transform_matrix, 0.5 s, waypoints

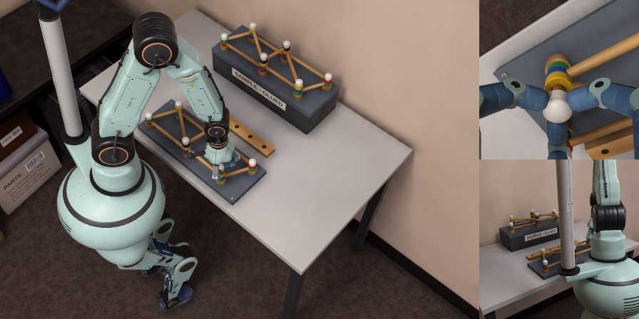R 255 -113 99, 1 0 -100, 70 71 0, 18, tips 0 -18 131, 14 8 132, -15 7 132. Base. Camera -190 -947 1576, 29 47 -83, 84 -53 -1
matrix: -0.709 0.705 0.007 0.255 0.705 0.709 0.000 -0.113 -0.005 0.005 -1.000 0.099; gripper: 0.018; thumb: 0.000 -0.018 0.131; index: 0.014 0.008 0.132; middle: -0.015 0.007 0.132
base: 0.000 0.000 0.000

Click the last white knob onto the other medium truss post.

matrix: -0.709 0.705 -0.002 0.255 0.705 0.709 0.003 -0.111 0.004 0.001 -1.000 0.089; gripper: 0.003; thumb: 0.000 -0.003 0.121; index: -0.008 -0.006 0.111; middle: 0.011 -0.003 0.108
